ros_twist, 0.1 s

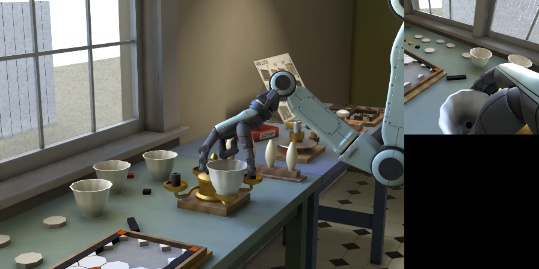R 509 -82 935, 14 45 -88, 95 -32 -1, 99, tips 22 -6 149, 30 117 149, 7 108 150, -13 52 67. Base. Camera 712 1388 1377, -9 -97 -23, -100 10 0

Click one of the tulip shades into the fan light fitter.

twist: {linear: {x: 0.000, y: 0.000, z: 0.000}, angular: {x: 0.00, y: 0.00, z: 0.00}}
gripper: {position: 0.098}
thumb: {thumb_x: -0.005, thumb_y: -0.013, thumb_z: -0.006}
index: {index_x: 0.000, index_y: 0.000, index_z: 0.000}
middle: {middle_x: -0.003, middle_y: 0.021, middle_z: 0.001}
ring: {ring_x: 0.000, ring_y: 0.000, ring_z: 0.000}
cmd_vel: {linear: {x: 0.000, y: 0.000}, angular: {z: 0.00}}
